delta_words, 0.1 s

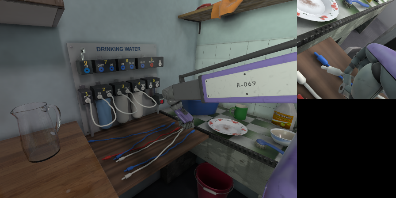R 198 416 708, -4 99 14, 78 12 -61, 0, tips 17 39 102, 19 54 105, 7 33 70, -8 29 64, -17 31 56. Base. Camera 462, -1 31 95, 100 3 0

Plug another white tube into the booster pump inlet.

R left 6 up 9 away 5 tipnear 1 ccw 1 tipleft 4 open 1t504521485i507476475m500500500r500500499l500500501 B500500500
